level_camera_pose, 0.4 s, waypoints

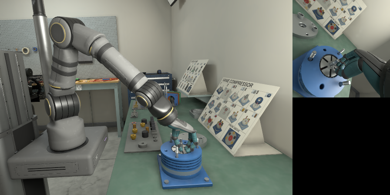R 109 277 507, -1 100 4, 100 1 1, 7, tips 13 31 103, 20 50 105, 5 51 104. Base. Camera 368, -1 20 98, 100 4 0
R527569377499600504600501501007t500500500i500500500m500500500 B500500500

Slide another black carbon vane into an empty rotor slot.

R531556382499600504599501511013t500496502i500503500m500502501
